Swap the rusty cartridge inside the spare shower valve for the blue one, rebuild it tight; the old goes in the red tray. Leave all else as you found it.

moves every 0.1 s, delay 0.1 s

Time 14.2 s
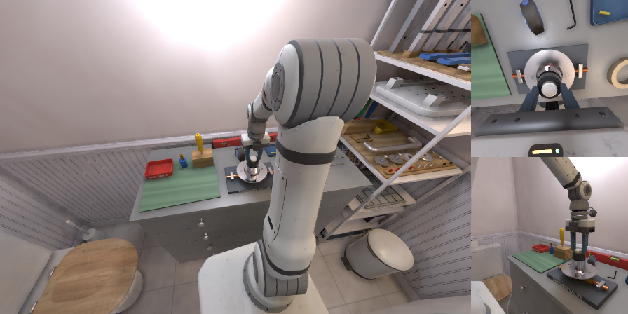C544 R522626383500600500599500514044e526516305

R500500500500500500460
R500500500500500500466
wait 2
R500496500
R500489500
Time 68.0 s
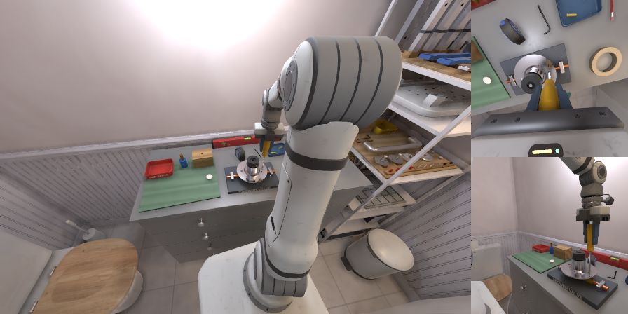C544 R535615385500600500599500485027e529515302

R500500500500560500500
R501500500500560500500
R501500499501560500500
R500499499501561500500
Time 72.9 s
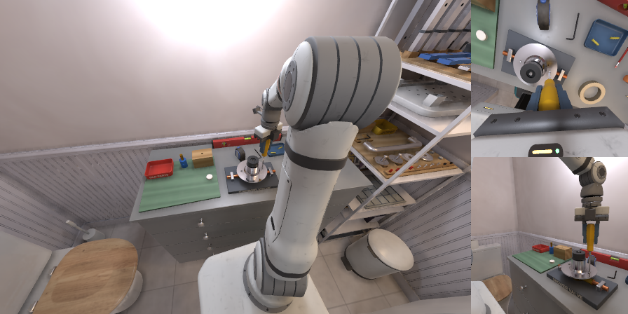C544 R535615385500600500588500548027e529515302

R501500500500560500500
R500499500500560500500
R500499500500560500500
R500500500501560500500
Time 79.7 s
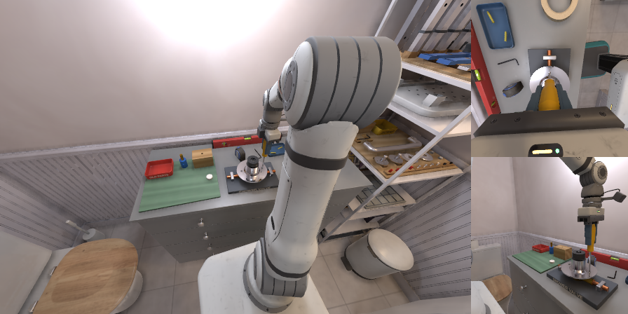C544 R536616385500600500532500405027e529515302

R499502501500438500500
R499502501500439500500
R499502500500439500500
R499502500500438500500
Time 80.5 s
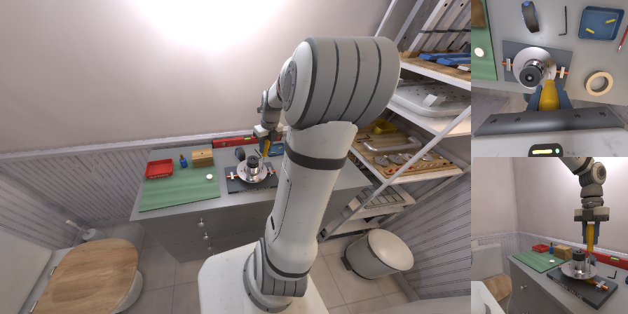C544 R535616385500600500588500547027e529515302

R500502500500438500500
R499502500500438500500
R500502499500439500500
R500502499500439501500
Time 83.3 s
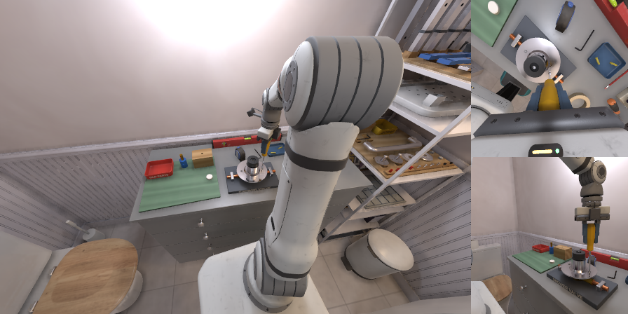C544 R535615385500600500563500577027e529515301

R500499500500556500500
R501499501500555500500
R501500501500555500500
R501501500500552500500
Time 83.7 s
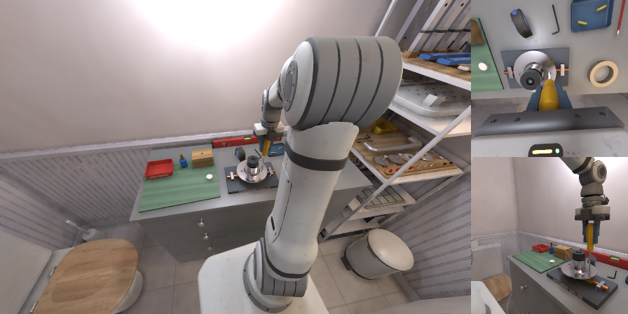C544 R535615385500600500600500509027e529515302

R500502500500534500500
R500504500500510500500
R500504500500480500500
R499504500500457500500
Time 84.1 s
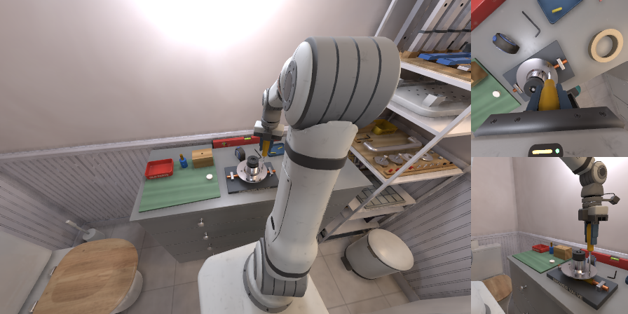C544 R535615385500600500596500473027e529515302

R499502500500446500500
R499502500500444500500
R500502500500443501500
R500502499500443501500
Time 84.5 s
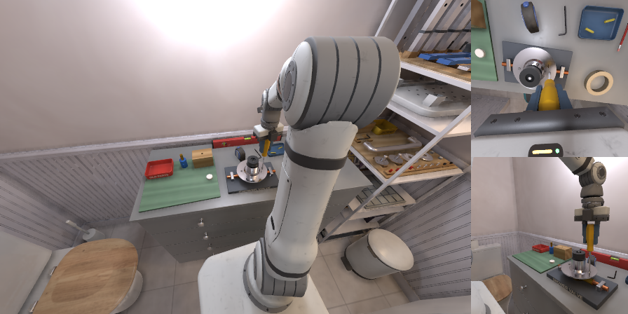C544 R535616385500600500589500546027e529515302

R500502499500443500500
R499502499500443500500
R500502500500443500500
R500502500500443500500
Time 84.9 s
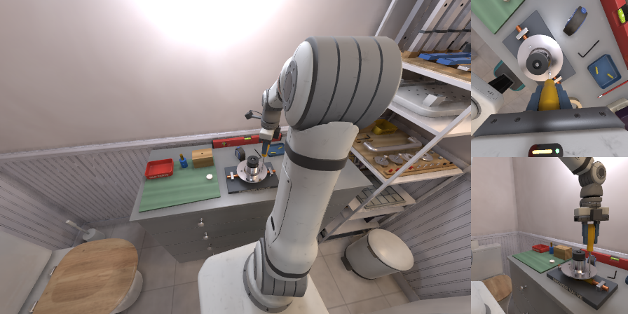C544 R535616385500600500528500596027e529515302

R500502499500443500500
R500502499500443500500
R501502500500444500500
R501502500499444500500
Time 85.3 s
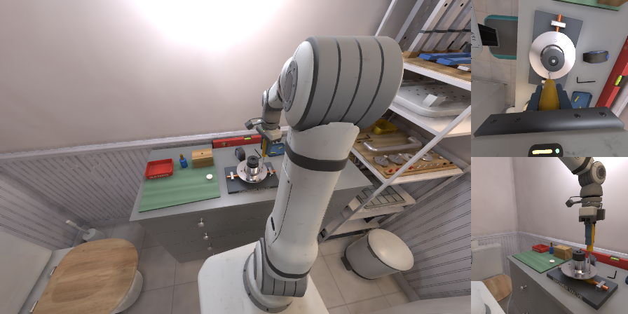C544 R535616385500600500450500587027e529515301

R501502500500443500500
R500502500500447500500
R500502500500466500500
R500502500500486500500
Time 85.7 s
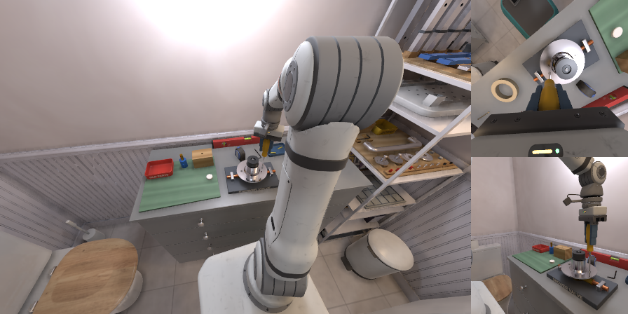C544 R535616385500600500405500530027e529515302

hold
R500502500500499500500
R500501500500500500500
R500496500500505500500
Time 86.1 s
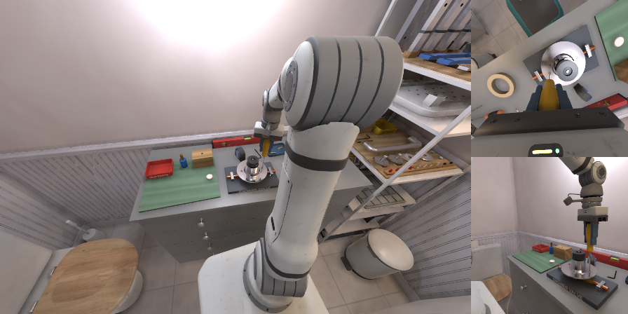C544 R535616385500600500403500525027e529515302

R500488500500514500500
R500479500500532500500
R499473500500548500500
R498471500500556500500
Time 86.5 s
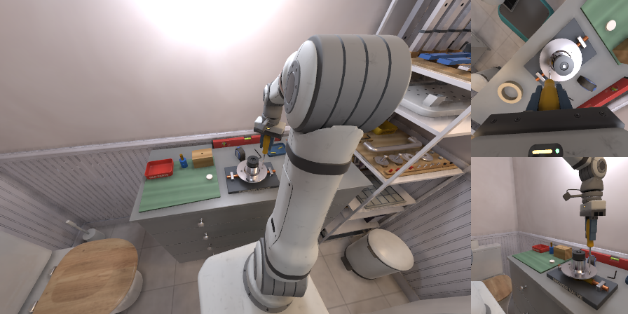C544 R535610384500600500416500554027e529514299

R497470500500558500500
R497470500500559500500
R497471501500559500500
R495471501500559500500
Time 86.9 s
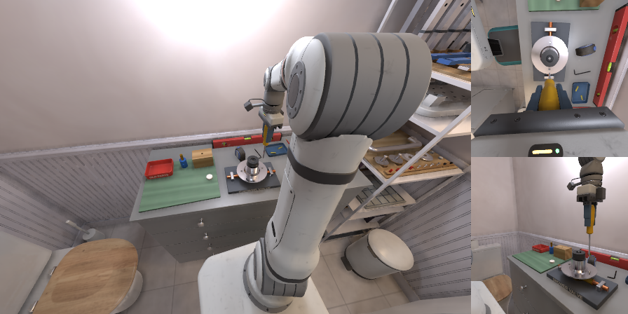C544 R534597384500600500484500599027e528513295

R494471500500558500500
R492472499500558500500
R490473499500559500500
R486476499500559500500
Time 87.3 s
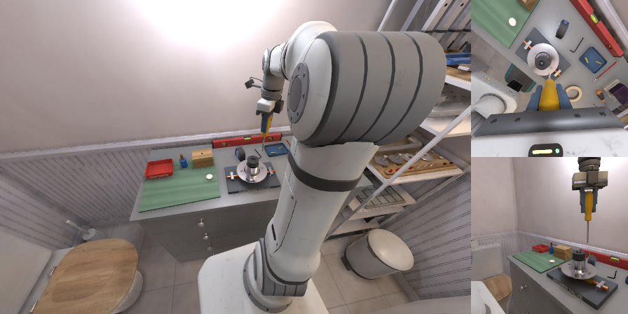C544 R531586384500600500563500578027e528513292

R482479498500559500500
R477487496500558500500
R474495496500558500500
R475505496500559501500
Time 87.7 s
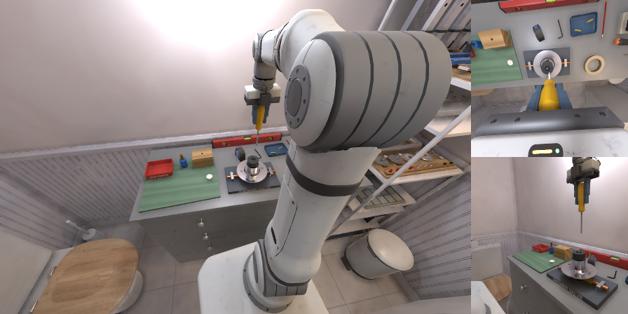C544 R523578383501600500600499505027e527513290

R477513496500559501500
R482520496500559500500
R486524497500559500500
R490526498501559500500
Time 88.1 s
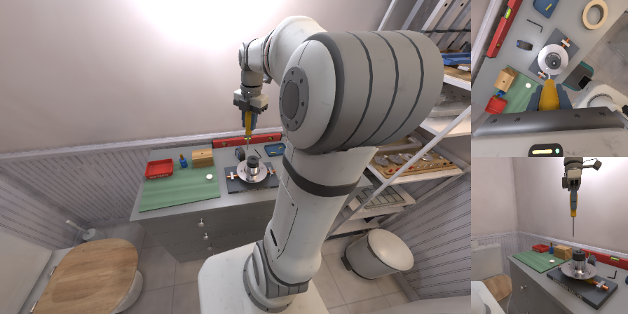C544 R514584382501600500570499428027e525513290

R493527498501558500500
R494528497501558500500
R495529498500559500500
R497529498500559500500
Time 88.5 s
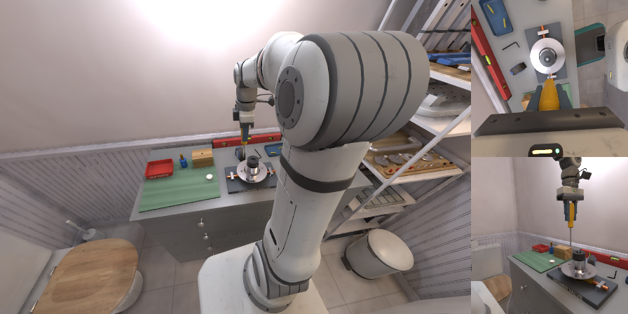C544 R511596381500600500493500400027e525513292

R498528499500558500500
R498528499501558500500
R499528499501556500500
R499524498501541500500
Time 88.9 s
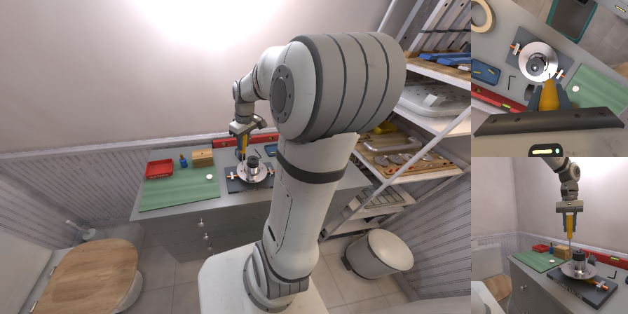C544 R510608381500600500421500439027e524514296

R500519499500524500500
R500513499500511500500
R500509500
R500505500
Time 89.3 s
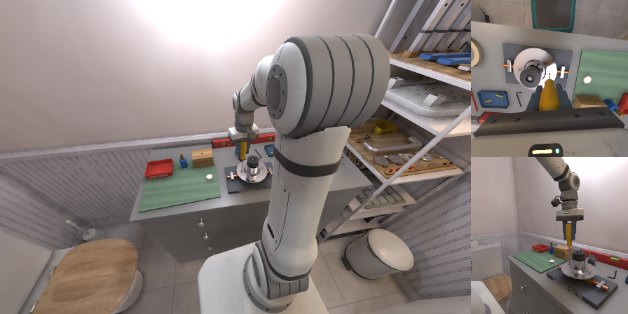C544 R510616380500600500406500467027e523514299

hold
hold
R501502500500475499500
R501502500500450500500
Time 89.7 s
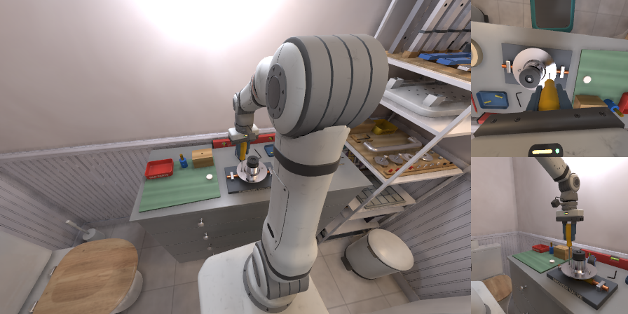C544 R510616381500600500407500464027e523514299

R501502501500439500500
R501503501500438499500
R500503501500437499500
R500502501500437499500
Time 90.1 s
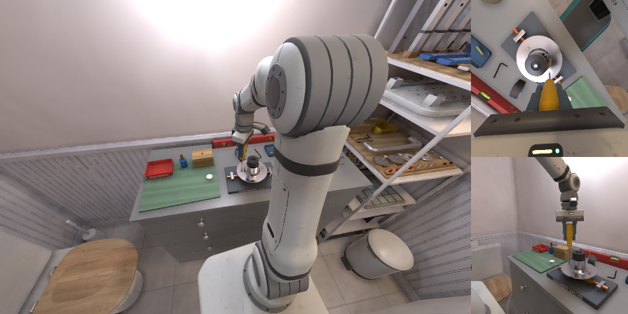C544 R510616381500600500466500406027e523514299

R500501501500438500500
R500501501500438500500
R500501501500438500500
R500501501500438500500
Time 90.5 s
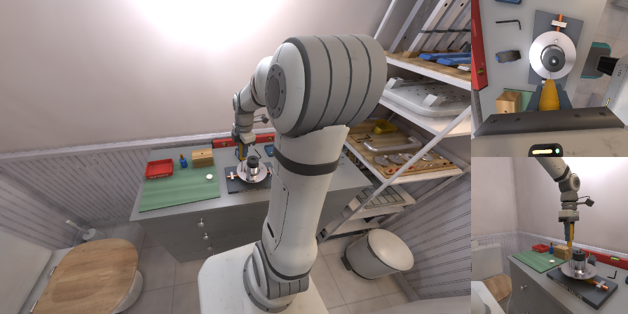C544 R510616381500600500551500414027e523514299

R500501501500437500500
R500501501500437499500
R499501500500438499500
R499501500500438500500
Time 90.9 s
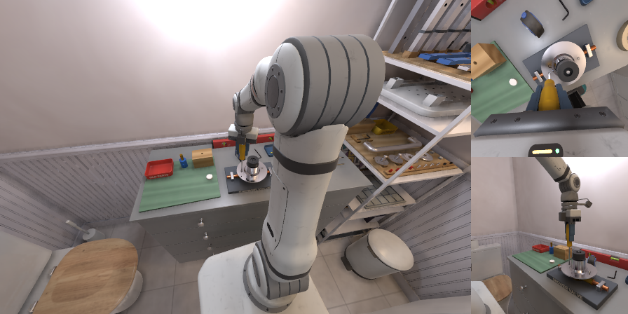C544 R510616381500600500599500485027e523515300

R500501500500437500500
R500501500500441500500
R500501500500462500500
hold
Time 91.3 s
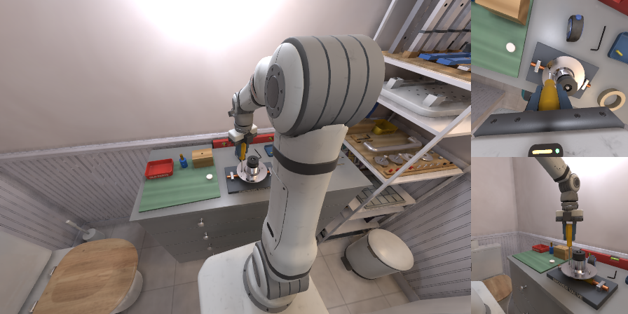C544 R509616381500600500577501563027e523515300

hold
hold
R500502500500477499500
R500502499500455500500
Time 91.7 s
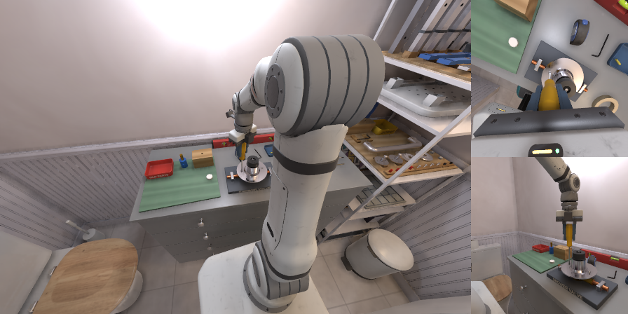C544 R509616381499600500572501569027e523515300

R500502499500445500500
R500502499500444500500
R500502500500444500500
R500502500500444500500
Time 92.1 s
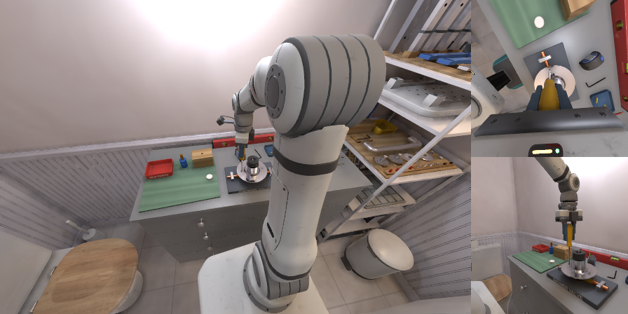C544 R509616381500600500503500600027e523515300

R501502500500444500500
R500502500500444500500
R500502500500444500500
R500502500500444500500
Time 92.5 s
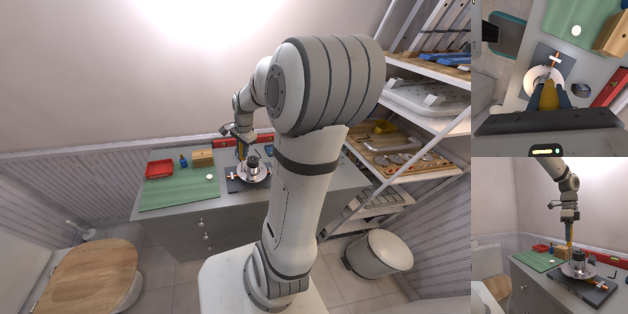C544 R509616381500600499431500573027e523515300

R501502501500444500500
R501502501500447500500
R500500501500466500500
R500498500501490500500
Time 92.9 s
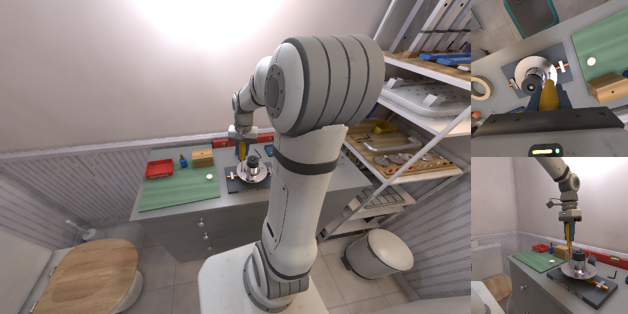C544 R509616381500600499400500506027e523515300

R500497500501521500500
R500498500501545500500
R500499500501558500500
R499500500500560500500
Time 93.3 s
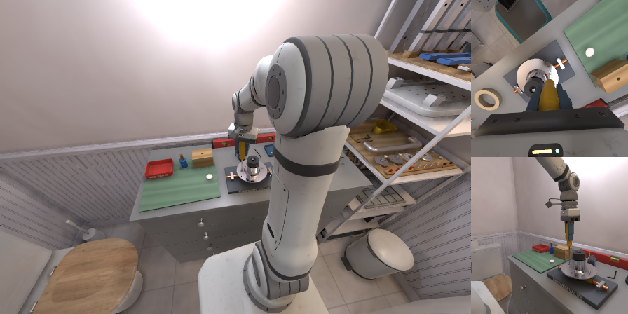C544 R509616381500600500410500543027e523514299

R500499500500560500500
R500499501500560500500
R500500501500560500500
R499500500500560500500
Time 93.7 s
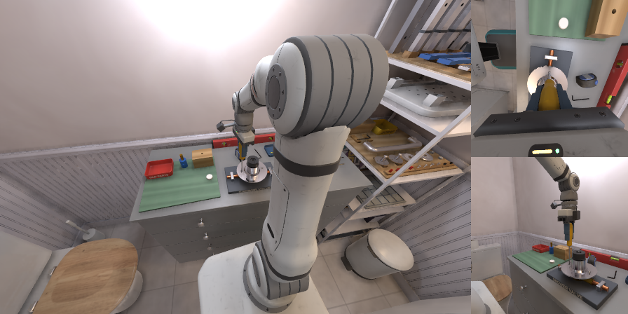C544 R509616381500600500474500597027e523514299

R500500500500561500500
R500500500500561500500
R500500500500560500500
R500499500500560500500
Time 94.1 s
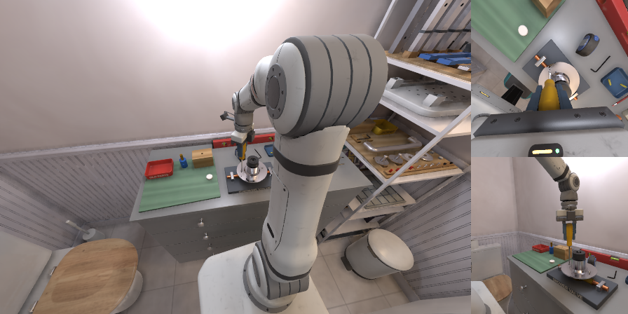C544 R509616381500600500558500582027e523514299

R500499500500560500500
R500499500500561500500
R500500500500561500500
R500500500500560500500
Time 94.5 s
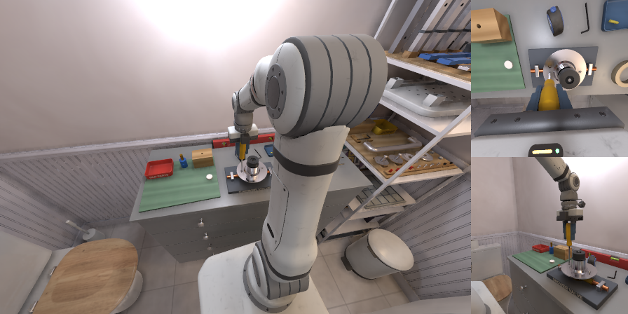C544 R509616381500600500600500509027e523514299

R501500500500560500500
R501500500500561500500
R501500500500561500500
R500499500500560500500
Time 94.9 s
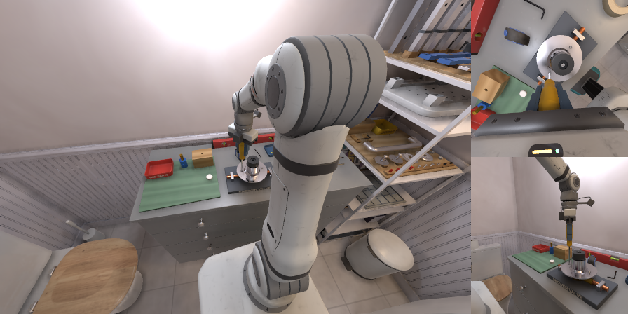C544 R509616381500600500571500429027e523514299

R500499500500560500500
R500500499500556500500
R500503499500536500500
R500504500501510500500
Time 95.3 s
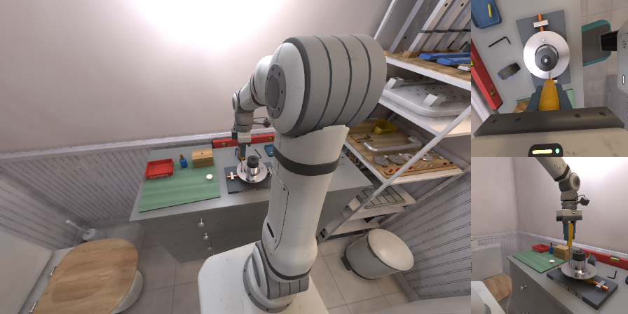C544 R510616381500600500498500400027e523515299

R499504500500479500500
R499502501500454500500
R500502501500442500500
R500502500500439501500
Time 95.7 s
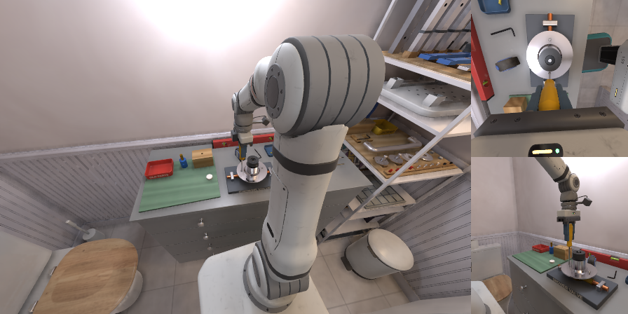C544 R509616381501600500534500406027e523515300

R500502500500438501500
R499502500500438500500
R499502500500438500500
R499502500500439500500
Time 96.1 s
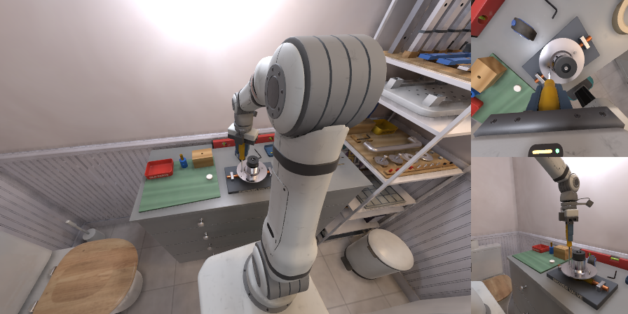C544 R509616381500600500594500466027e523515299

R500502500499439500500
R500502500499438500500
R500502500500438500500
R500502500500438500500
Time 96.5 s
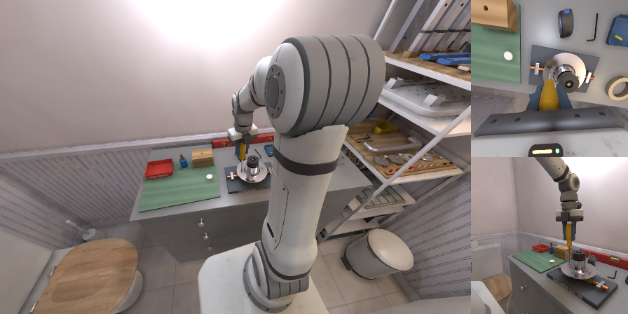C544 R509616381500600500587500550027e523515300

R500502500500439500500
R500502500500439500500
R500502500500438500500
R500502500500438500500
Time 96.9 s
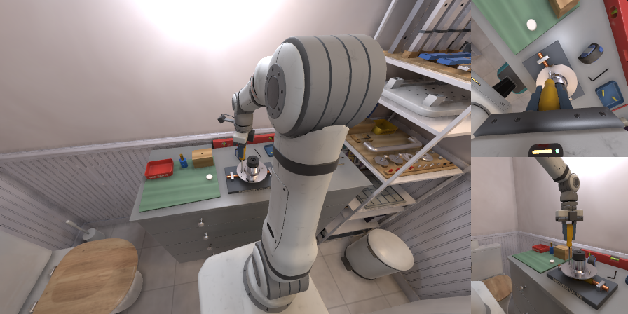C544 R509616381500600500518500598027e523515299

R500502500500438500500
R500502500500438500500
R500502500500439500500
R500502500500439500500
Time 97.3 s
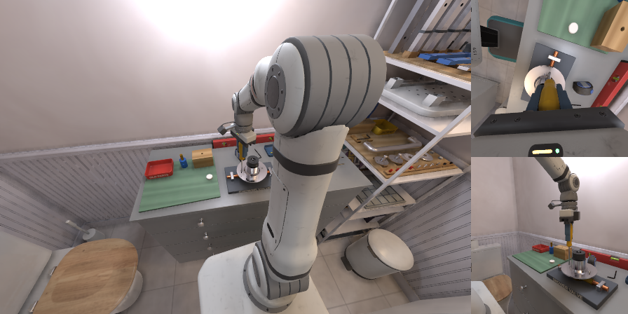C544 R509616381500600500436500577027e523514299

R501502501500438500500
R501502501500442501500
R500502501500463501500
R500502500501485500500
